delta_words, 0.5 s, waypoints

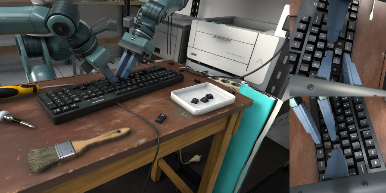R -78 254 552, 45 81 37, 65 -1 -76, 0. L -54 253 596, -43 83 -37, -64 1 77, 22. Base. Camera 289, 3 49 87, 100 -7 0

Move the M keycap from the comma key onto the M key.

R left 1 down 16 tipleft 1 L right 1 down 6 near 1 tipaway 0 close 3
